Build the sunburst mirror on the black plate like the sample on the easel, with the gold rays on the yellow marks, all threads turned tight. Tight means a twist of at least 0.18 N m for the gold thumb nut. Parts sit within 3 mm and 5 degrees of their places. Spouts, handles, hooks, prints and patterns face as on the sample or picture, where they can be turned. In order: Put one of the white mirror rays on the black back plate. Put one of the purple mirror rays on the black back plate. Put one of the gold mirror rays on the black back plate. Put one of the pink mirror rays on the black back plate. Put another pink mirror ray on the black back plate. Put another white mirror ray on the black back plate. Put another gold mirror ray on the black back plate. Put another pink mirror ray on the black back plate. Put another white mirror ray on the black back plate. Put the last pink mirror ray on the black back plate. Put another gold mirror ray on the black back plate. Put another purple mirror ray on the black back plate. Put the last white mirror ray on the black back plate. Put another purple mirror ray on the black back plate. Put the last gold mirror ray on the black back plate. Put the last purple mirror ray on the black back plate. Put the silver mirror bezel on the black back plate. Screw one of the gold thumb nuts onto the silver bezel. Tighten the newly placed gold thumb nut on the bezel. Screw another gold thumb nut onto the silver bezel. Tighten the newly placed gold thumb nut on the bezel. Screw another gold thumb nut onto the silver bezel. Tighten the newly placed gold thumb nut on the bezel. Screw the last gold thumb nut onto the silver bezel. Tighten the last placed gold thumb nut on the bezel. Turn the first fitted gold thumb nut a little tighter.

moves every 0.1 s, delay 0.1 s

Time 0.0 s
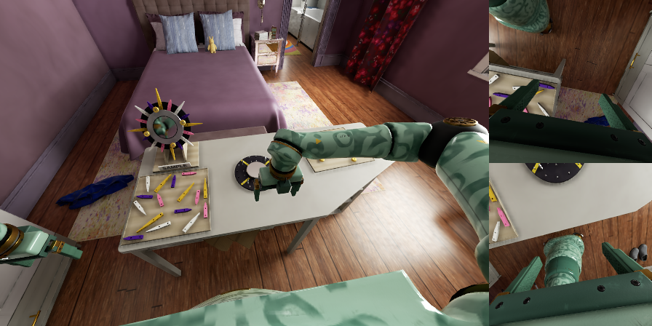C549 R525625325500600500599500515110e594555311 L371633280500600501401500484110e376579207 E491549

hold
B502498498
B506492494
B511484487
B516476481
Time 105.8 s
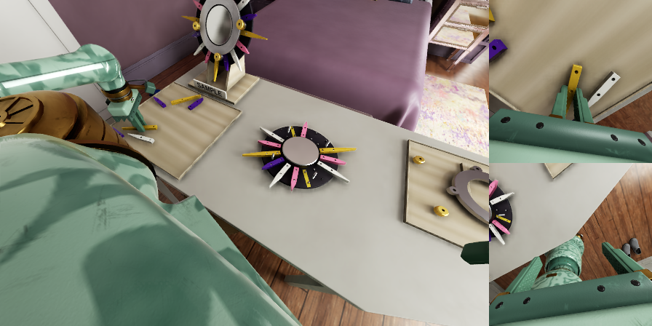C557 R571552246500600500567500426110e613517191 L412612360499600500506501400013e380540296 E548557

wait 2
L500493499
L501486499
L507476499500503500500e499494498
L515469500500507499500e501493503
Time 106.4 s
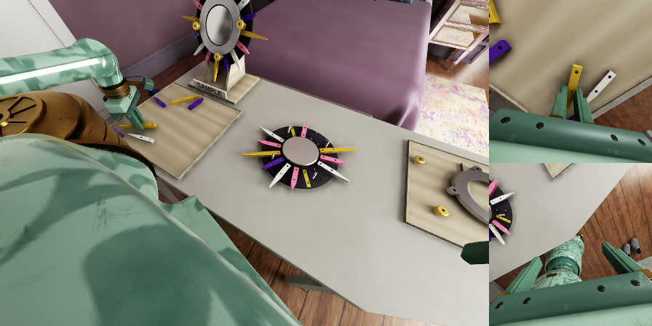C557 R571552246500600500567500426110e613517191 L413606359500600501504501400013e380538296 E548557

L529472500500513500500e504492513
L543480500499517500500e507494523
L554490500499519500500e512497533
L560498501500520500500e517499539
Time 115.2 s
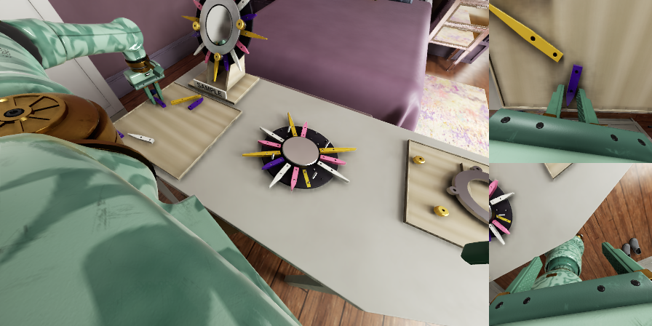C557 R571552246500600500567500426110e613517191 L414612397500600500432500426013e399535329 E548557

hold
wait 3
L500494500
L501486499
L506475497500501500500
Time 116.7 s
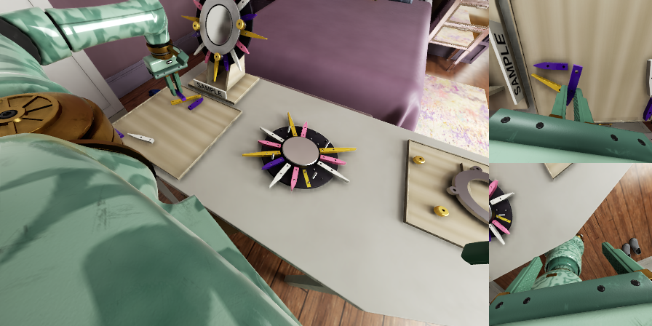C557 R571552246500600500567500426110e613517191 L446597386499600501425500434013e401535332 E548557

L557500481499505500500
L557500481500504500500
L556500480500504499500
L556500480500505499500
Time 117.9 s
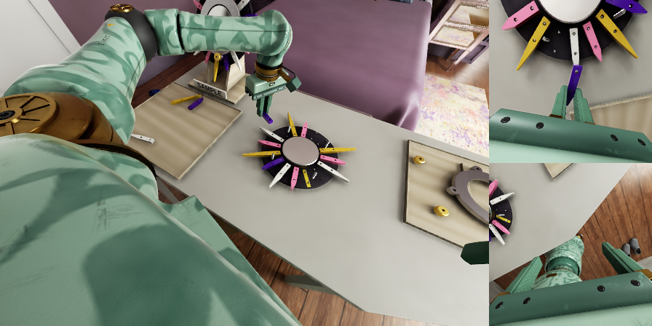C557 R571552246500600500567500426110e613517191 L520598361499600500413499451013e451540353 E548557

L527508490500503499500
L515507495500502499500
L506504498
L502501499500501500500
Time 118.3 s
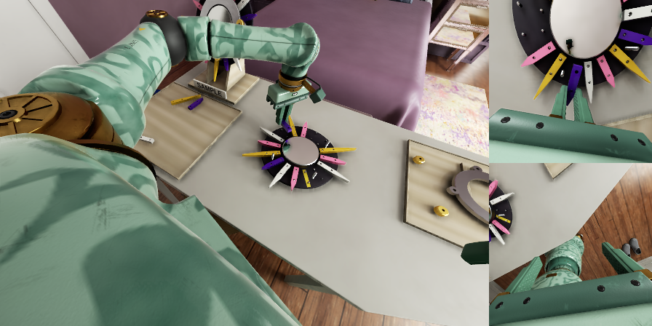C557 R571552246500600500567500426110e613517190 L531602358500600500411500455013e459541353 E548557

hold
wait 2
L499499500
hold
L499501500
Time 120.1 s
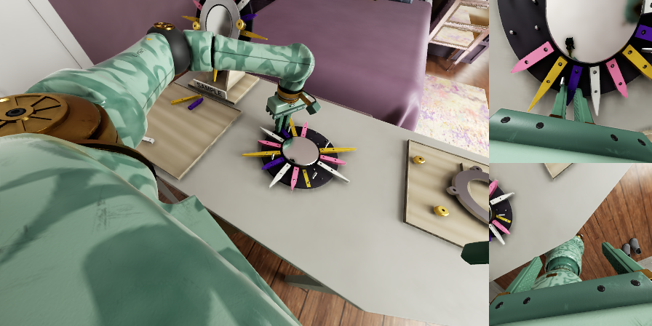C557 R571552246500600500567500426110e613517191 L531610358501600500411500455013e459546353 E548557

hold
L499501500500500500511
hold
hold
hold
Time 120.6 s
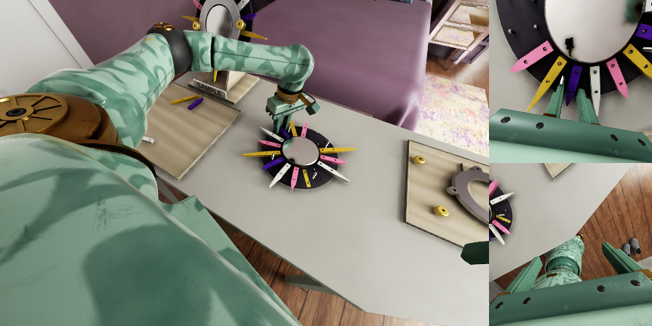C557 R571552246500600500567500426110e613517190 L531611358500600500411500455024e459546353 E548557

L500495499
L500490500
L498482500500499500500
L494472499500498500500
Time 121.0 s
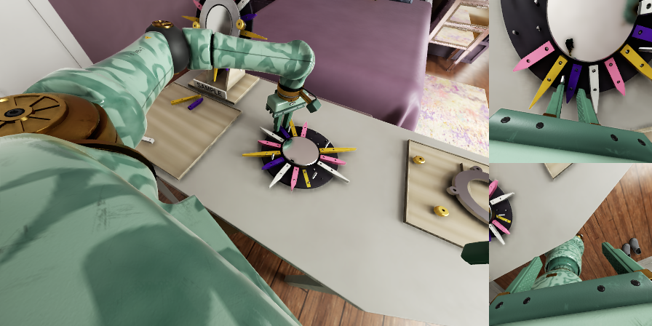C557 R571552246500600500567500426110e613517190 L530607358500600500411500454024e458544353 E548557

L485471498500496500500
L471478498500493500500
L457487497500491500500
L446494496500490501500
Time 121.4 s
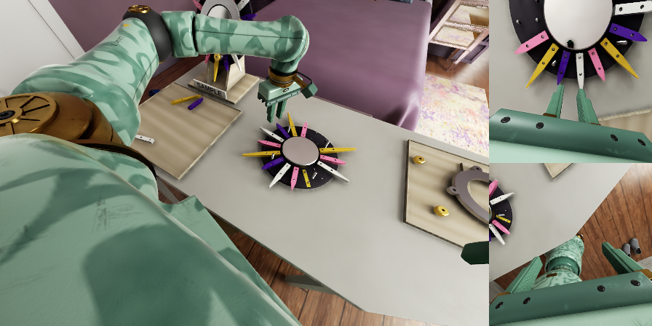C557 R571552246499600500567500426110e613517190 L519597357501600500416501446024e446538353 E548557

L439498495500489501500
L436500495500489501500
L435501495499489501500
L436501495499489500500
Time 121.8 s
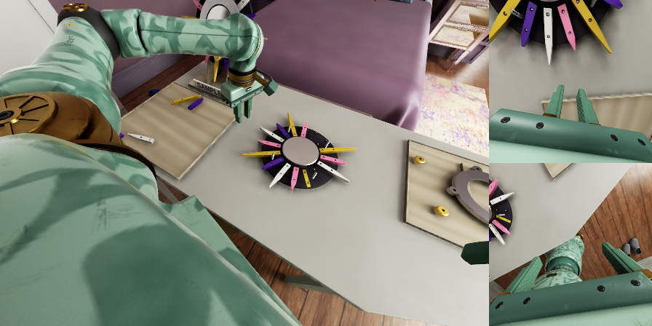C557 R571552246499600500567500426110e613517190 L492597355501600500426501433024e420537345 E548557

L436500495500489500500
L435500495500489501500
L435500495499489501500
L435500495499489501500e456497449
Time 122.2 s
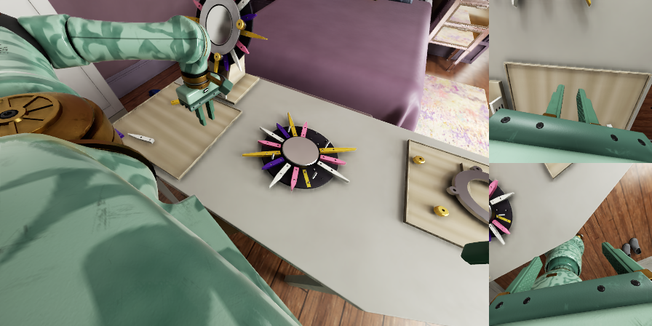C557 R571552246499600500567500426110e613517190 L464597353501600500438501421024e397534327 E548557

L436500495500489501500e461499446
L436501495500489501500e469499446
L435503495500489501500e476499448
L436506495500489501500e481502450
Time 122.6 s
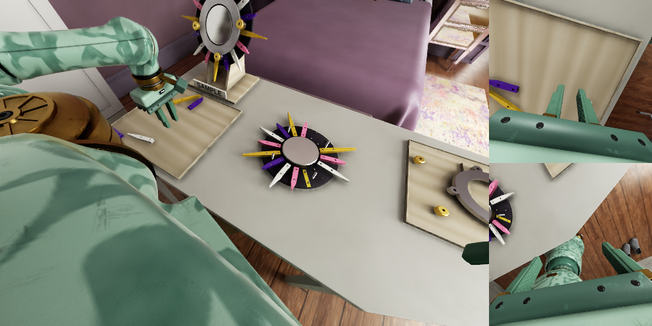C557 R571552246499600500567500426110e613517190 L437597351501600500452501412024e382534303 E548557

L441509495500489501500e487504457
L449512495499489501500e492505466
L462511497500491501500e496504477
L475507498500493501500e498504487
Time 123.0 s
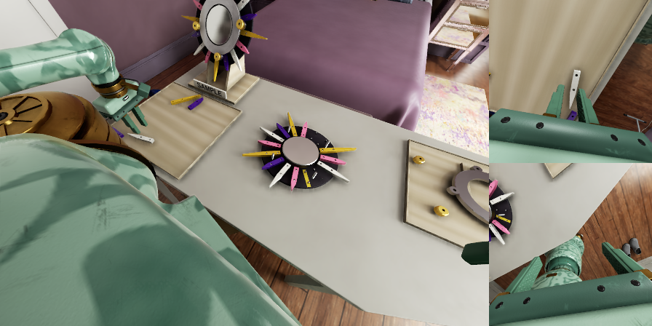C557 R571552246500600500567500426110e613517190 L415602349501600500466500406024e378536287 E548557

L486503499500496500500e499502493
L494501500
hold
hold
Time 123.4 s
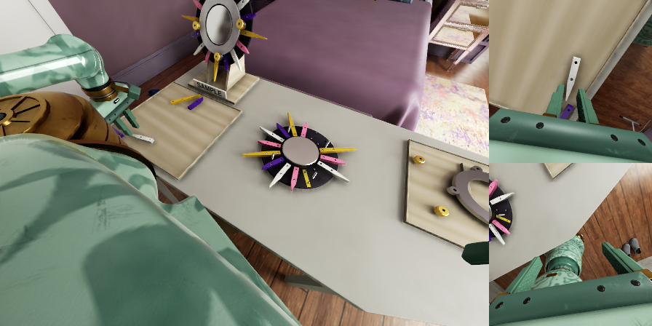C557 R571552246500600500567500426110e613517190 L411603349501600500470500405024e378536285 E548557

hold
L502503499500500501500
L504507499
L504511499
L504513499
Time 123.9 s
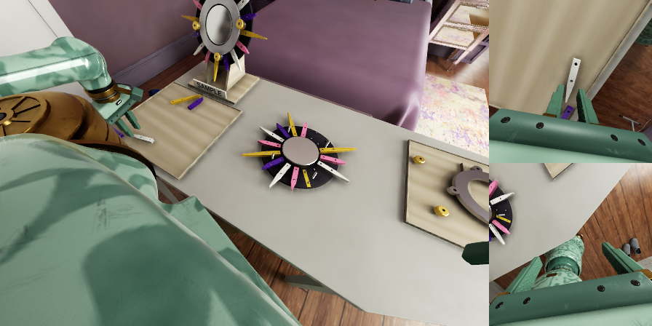C557 R571552246500600500567500426110e613517191 L413605348500600500470500405024e378537286 E548557

L503513499e501509503
L501511499
L500508499
L500505500
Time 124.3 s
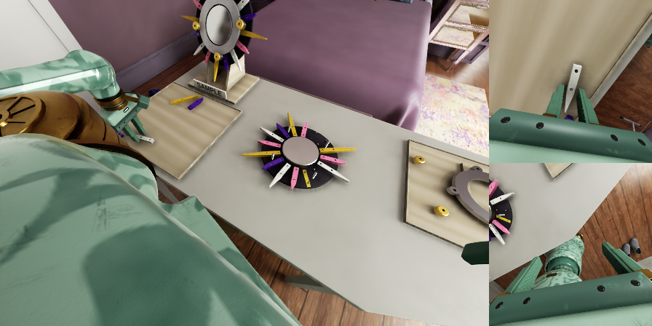C557 R571552246500600500567500426110e613517191 L414611348500600500470500405024e378540287 E548557

hold
L499500500500500501500
L499500499500500501476
hold
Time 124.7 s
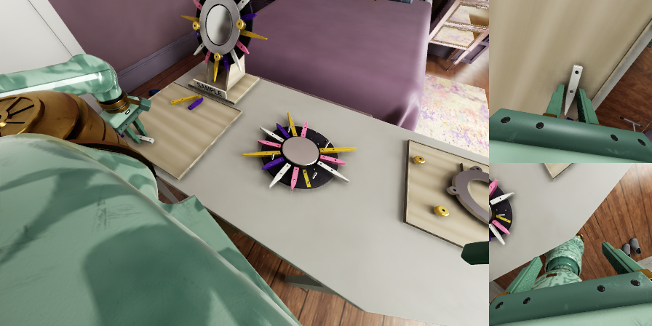C557 R571552246500600500567500426110e613517191 L414612348499600500470500405023e378540288 E548557

hold
hold
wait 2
L500493500
L501486500
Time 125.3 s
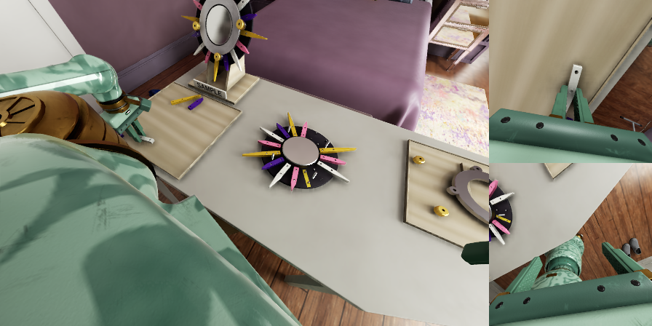C557 R571552246500600500567500426110e613517190 L414611348499600500470500405013e378539287 E548557

L507476500500504500500e500491501
L516469501500509500500e501490506
L530472501500515500500e504490518
L544480501499520500500e506493529
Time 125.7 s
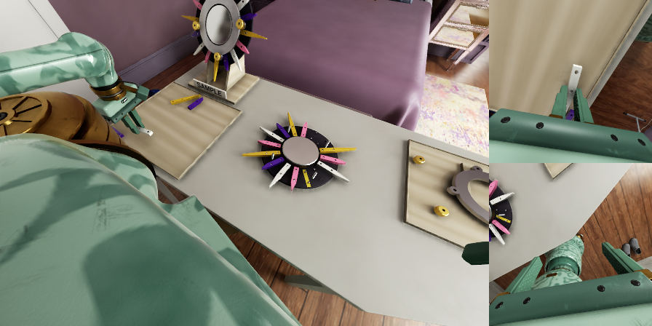C557 R571552246500600500567500426110e613517191 L421599349499600501458500409013e379535291 E548557

L555490502499522499500e511497540
L562498503499523499500e517500550
L565500503500523499500e523502554
L565500502500523499500e531503556
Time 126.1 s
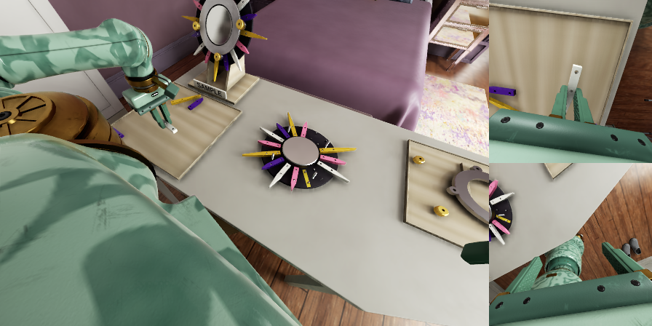C557 R571552246500600500567500426110e613517191 L447597350499600500430499429013e386534312 E548557

L566501502500523499500e538503556
L566500503500523499500e545504554
L565500502500522499500
L565500502500523499500
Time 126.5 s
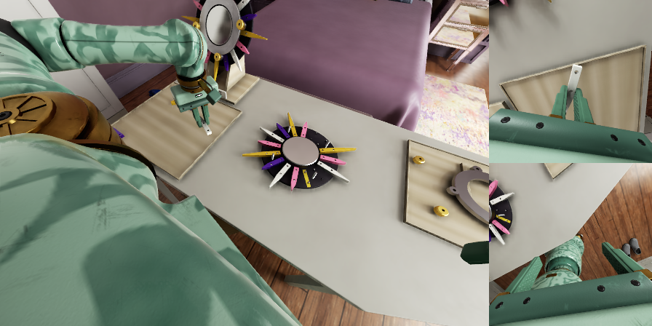C557 R571552246500600500567500426110e613517191 L475597351499600500410499457013e405536335 E548557

L565500502500523499500
L565500502500523499500
L565500503500523499500
L565500503500523499500
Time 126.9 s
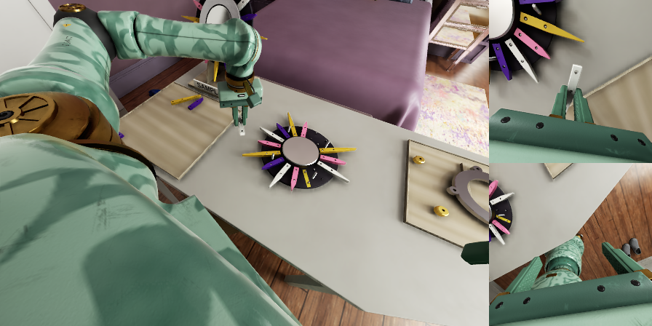C557 R571552246500600500567500426110e613517191 L504598352499600500400499491013e432538350 E548557

L565500503500523499500e564501513
L565500503500523499500
L565500503500523499500
L564501503501522499500
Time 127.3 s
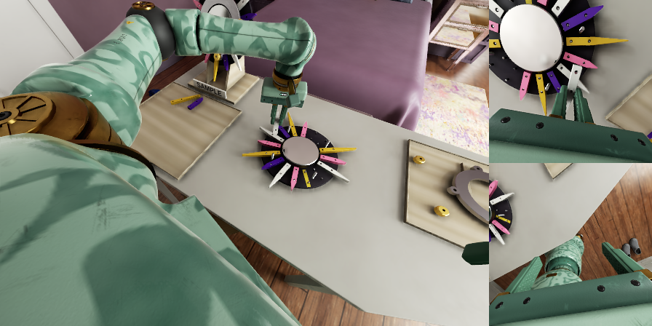C557 R571552246500600500567500426110e613517190 L532598353498600499404499526013e461539353 E548557

L561503503501522498500
L556506503500523499500
L545508503500521499500
L532509502501517499500
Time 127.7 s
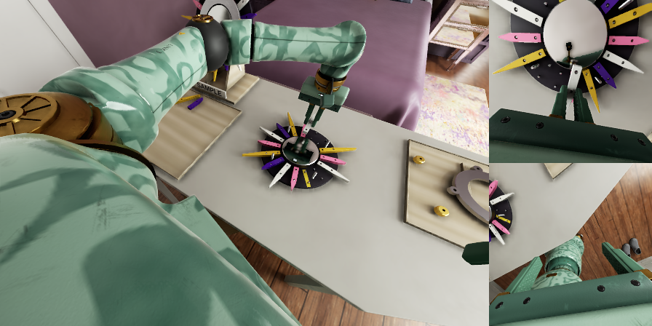C557 R570552246500600500567500426110e613517191 L556600354498600499417499556013e485543347 E548557

L517506502501511499500
L507504503501506499500
hold
hold
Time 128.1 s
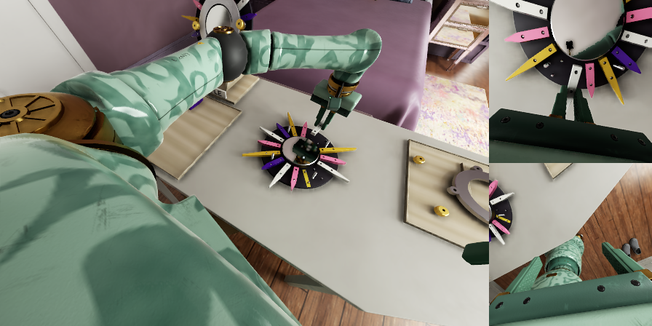C557 R571552246500600500567500426110e613517190 L561602354499600500424499565013e490545345 E548557

hold
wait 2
L499502500
L499505499
L499508499500499499500
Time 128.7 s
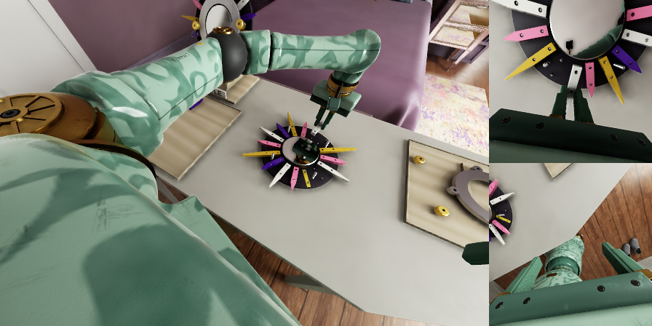C557 R571552246500600500567500426110e613517190 L561603354499600500424499565013e490545345 E548557

L499509499
L499509500
L500508499
L500507499
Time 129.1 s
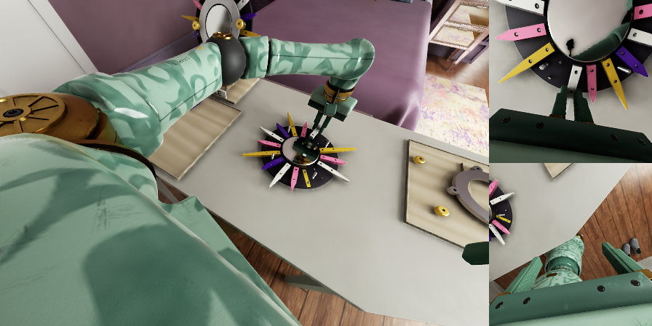C557 R571552246500600500567500426110e613517190 L561607354500600500424500565013e489548345 E548557

L500506500
L499504500
L499503499
hold
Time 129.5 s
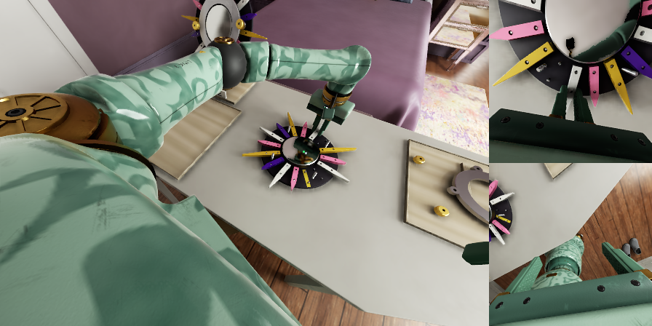C557 R571552246500600500567500426110e613517190 L561610354500600500424500565013e489549344 E548557

hold
hold
L500500500499500500511
hold
hold
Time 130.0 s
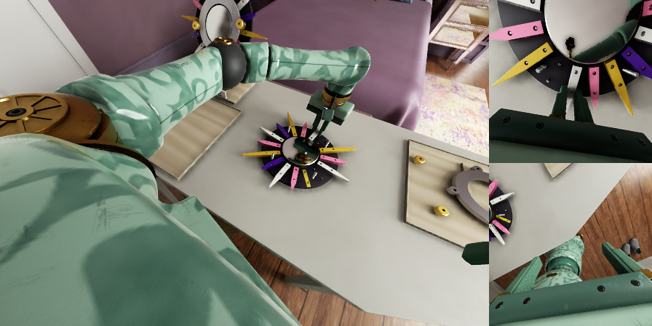C557 R571552246500600500567500426110e613517191 L561610354500600499424500565024e489549344 E548557

hold
L499496500
L499491500
L498482500
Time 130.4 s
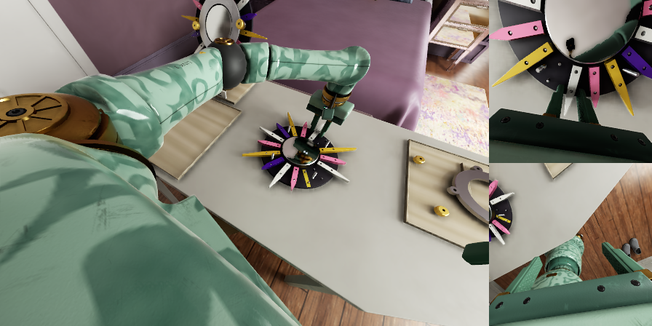C557 R571552246500600500567500426110e613517190 L561609354500600499424501565024e489548345 E548557

L495472501
L487471505
L475478510
L462488515500499500500
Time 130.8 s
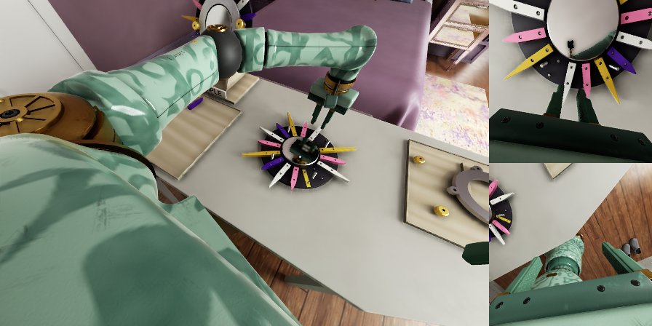C557 R571552246500600500567500426110e613517191 L557599356500600500424501565024e483543348 E548557

L452495520
L446498522
L444500522500499501500
L444500522
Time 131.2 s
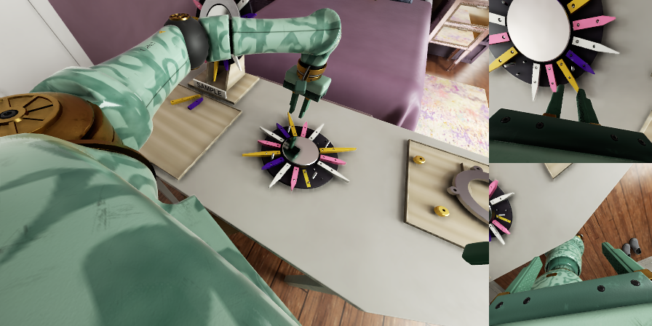C557 R571552246500600500567500426110e613517190 L536596364501600500423501564024e461542353 E548557

L444500522500499500500
L444500522
L444500522499499501500
L444500522499499501500
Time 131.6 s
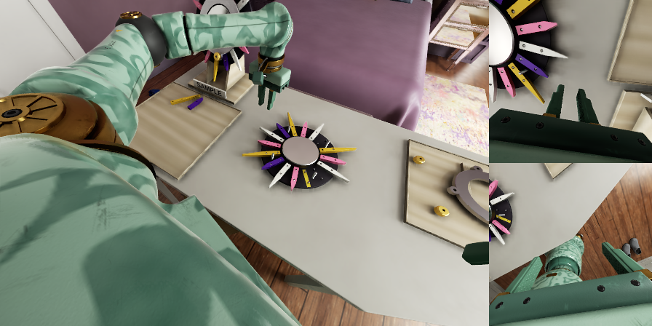C557 R571552246500600500567500426110e613517190 L511597374501600500422501563024e440541352 E548557

L444499522500499501500
L444499522
L445500522500499500500
L445503522
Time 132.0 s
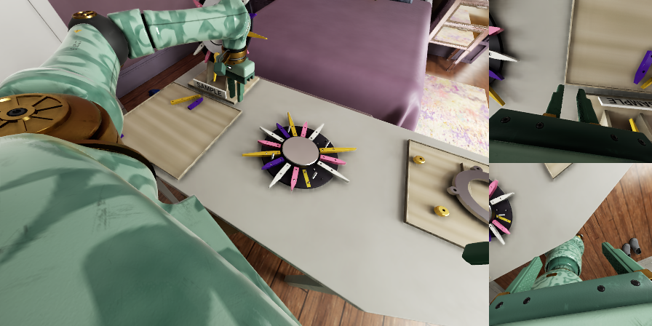C557 R571552246500600500567500426110e613517190 L487597384500600500421501562024e423539346 E548557

L445506522500499501500
L450509520501498501500
L457511517
L467510513
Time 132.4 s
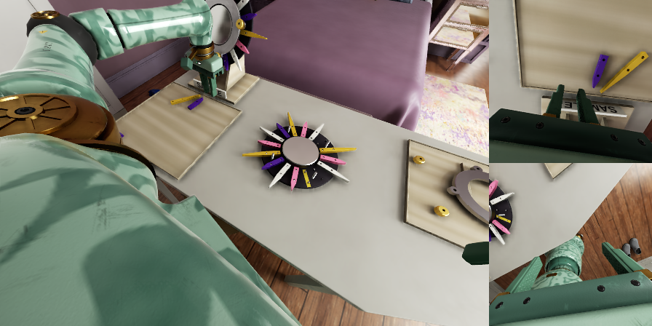C557 R571552246500600500567500426110e613517190 L464600393500600500420500560024e413538341 E548557

L479507508
L488504504500499500500
hold
hold
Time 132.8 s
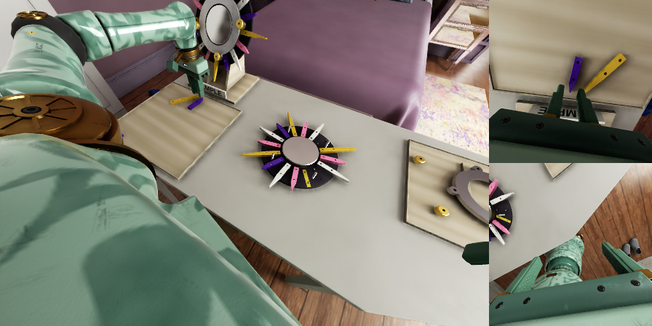C557 R571552246500600500567500426110e613517190 L456603396500600500419500559024e412538340 E548557

hold
hold
L499503498500501500500
L498506497
L497510496
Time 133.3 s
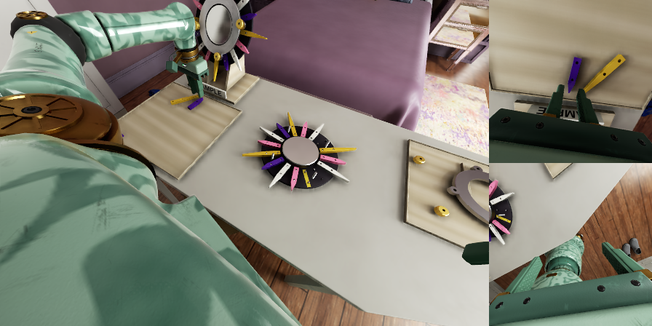C557 R571552246500600500567500426110e613517190 L456604396500600500420500560024e411538340 E548557

L497513496
L498513497
L499511498500501500500
L499507499
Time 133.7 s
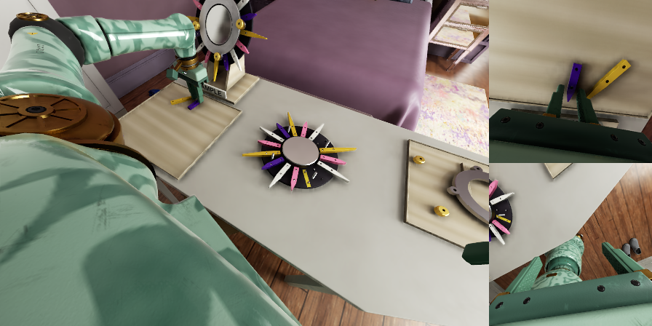C557 R571552246500600500567500426110e613517190 L455610394500600499420500560024e411538339 E548557

L500503500
L500501500
hold
hold
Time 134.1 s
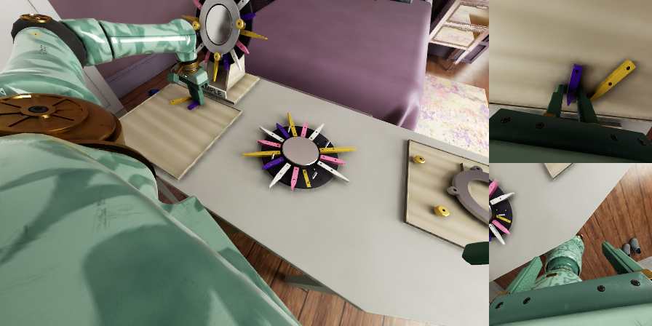C557 R571552246500600500567500426110e613517190 L455611394500600500421500561024e411539340 E548557

L500500499501500500476
hold
L499499500
hold
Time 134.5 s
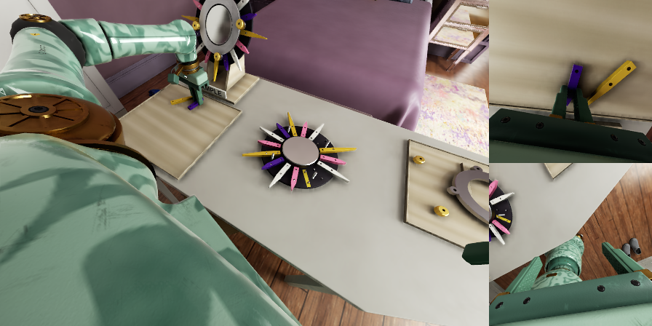C557 R571552246500600500567500426110e613517191 L455611394500600500421500561013e411538340 E548557

hold
hold
L500494499
L501486499
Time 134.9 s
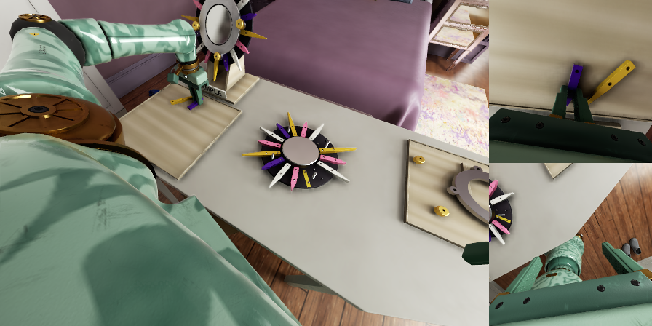C557 R571552246500600500567500426110e613517190 L455610394500600500421500561013e411538339 E548557

L506475497
L513469494499502500500
L525472489499504500500
L537481484500505500500
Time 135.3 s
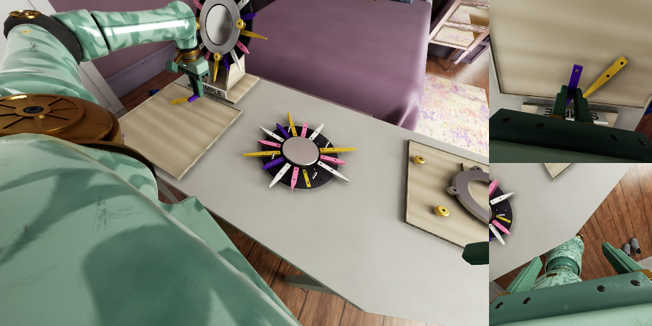C557 R571552246500600500567500426110e613517191 L461599392500600500422500563013e411537340 E548557

L546490479500506500500
L552496477500506500500e524503514
L555500476500506500500
L555500475500506499500
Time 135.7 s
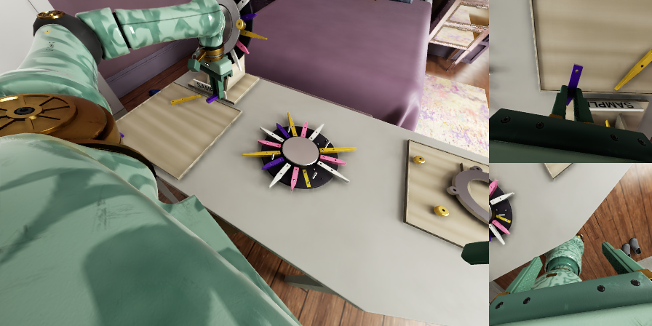C557 R571552246500600500567500426110e613517191 L483597383500600501428499570013e421539345 E548557

L554500475499506499500
L554499476499506500500
L555499475500506500500
L555500475500506499500
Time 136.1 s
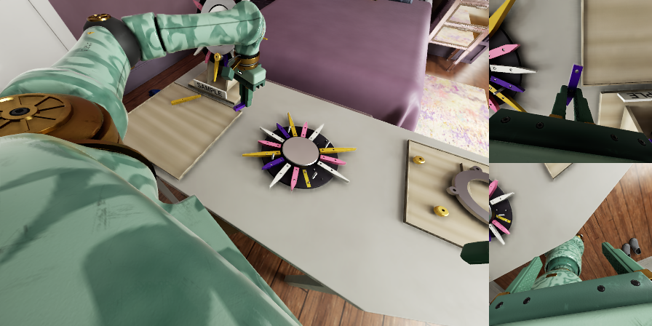C557 R571552246500600500567500426110e613517191 L507597372500600500435500576013e438542351 E548557

L554500476500506499500
L554499476500505500500
L554499475500505500500e550499501
L554500475500506499500
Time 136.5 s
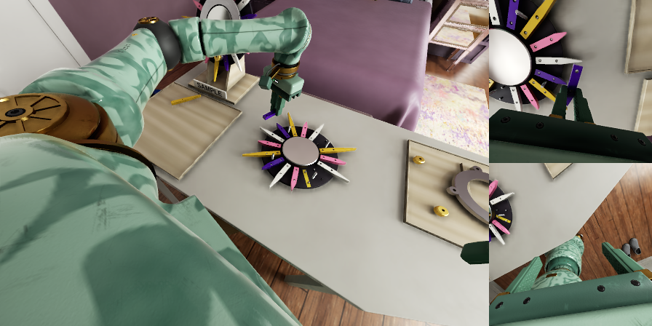C557 R571552246500600500567500426110e613517191 L531597361499600500441500581013e460543353 E548557

L554500476500506499500
L554500476500506499500
L551502476500506499500
L547506478500506499500
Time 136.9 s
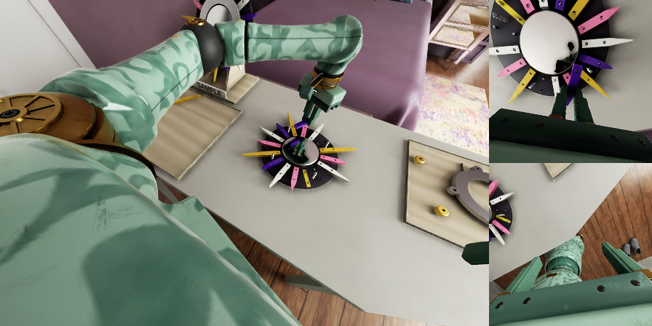C557 R571552246500600500567500426110e613517191 L555597351499600499449500586013e483543348 E548557

L537508483501505499500
L526509488501504499500
L514507494500503499500
L506504498
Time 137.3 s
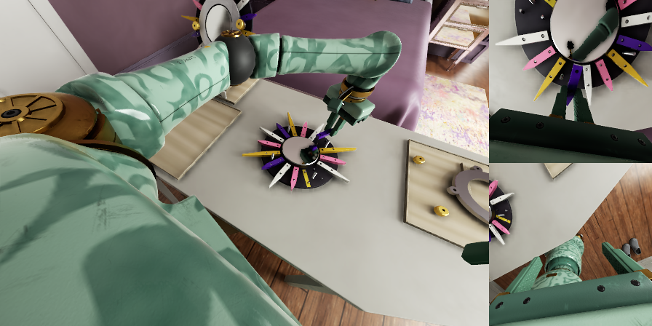C557 R571552246500600500567500426110e613517191 L567601345500600500455500589013e495546342 E548557

hold
hold
hold
L500503501
L500507501
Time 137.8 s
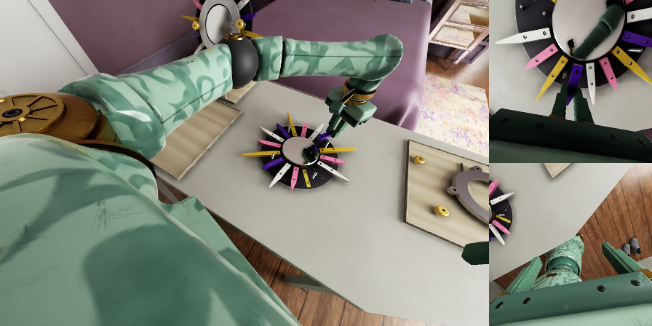C557 R571552246500600500567500426110e613517191 L568601345500600500455500589013e495546342 E548557

L501510501
L500511500
L500511500
L499511500
